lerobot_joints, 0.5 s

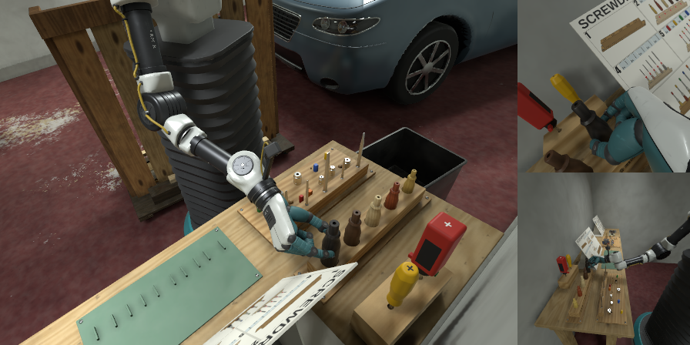R joints 10 20 66 -46 -17 144, 590 -427 101, 88 24 -42, 26 -96 0, 18, tips 16 23 124, 15 67 126, 7 45 63, -10 43 56, -22 42 50. Torso joints 432. Base. Camera 669 -753 598, -41 61 -68, 87 48 -9
{"j1.pos": 9.7, "j2.pos": 19.7, "j3.pos": 66.1, "j4.pos": -45.7, "j5.pos": -17.1, "j6.pos": 144.4, "grip.pos": 18, "thumb_x.pos": 15.8, "thumb_y.pos": 23.3, "thumb_z.pos": 124.3, "index_x.pos": 14.8, "index_y.pos": 67.0, "index_z.pos": 125.7, "middle_x.pos": 6.8, "middle_y.pos": 45.0, "middle_z.pos": 62.9, "ring_x.pos": -10.2, "ring_y.pos": 42.9, "ring_z.pos": 56.0, "little_x.pos": -21.9, "little_y.pos": 42.0, "little_z.pos": 50.5, "t1.pos": 431.6, "forward.pos": 0.0, "left.pos": 0.0, "turn_left.pos": 0.0}

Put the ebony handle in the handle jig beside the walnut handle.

{"j1.pos": 11.4, "j2.pos": 17.8, "j3.pos": 66.1, "j4.pos": -33.5, "j5.pos": -22.4, "j6.pos": 126.5, "grip.pos": 3, "thumb_x.pos": 17.9, "thumb_y.pos": 42.6, "thumb_z.pos": 119.3, "index_x.pos": 17.6, "index_y.pos": 48.4, "index_z.pos": 120.3, "middle_x.pos": 6.8, "middle_y.pos": 45.0, "middle_z.pos": 62.8, "ring_x.pos": -10.6, "ring_y.pos": 42.4, "ring_z.pos": 55.6, "little_x.pos": -21.6, "little_y.pos": 42.0, "little_z.pos": 50.4, "t1.pos": 431.6, "forward.pos": 0.1, "left.pos": 0.0, "turn_left.pos": 0.0}
